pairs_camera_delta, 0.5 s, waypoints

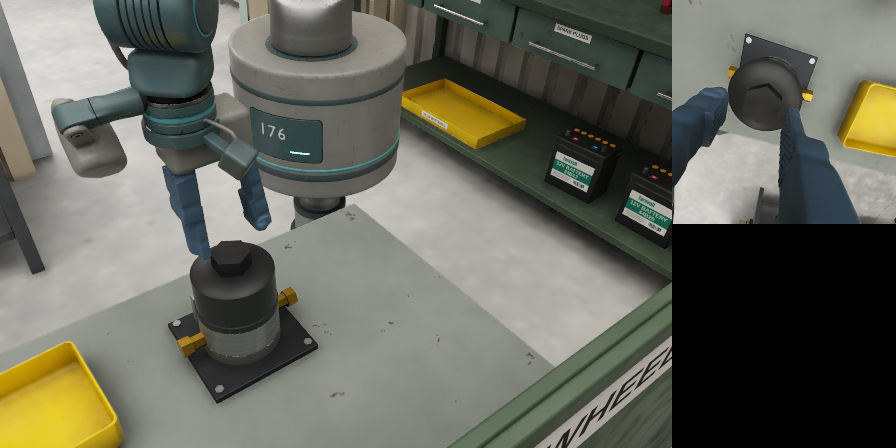R -139 17 607, 0 77 63, -81 37 -45, 54. Base. Camera 567, 1 -78 -62

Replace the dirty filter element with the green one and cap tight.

position x=+6 y=+25 z=+24 rotation rx=-0.1 ry=+0.0 rz=+0.0 grip=-10 | base forward=+0 left=+0 turn_left=+0.0
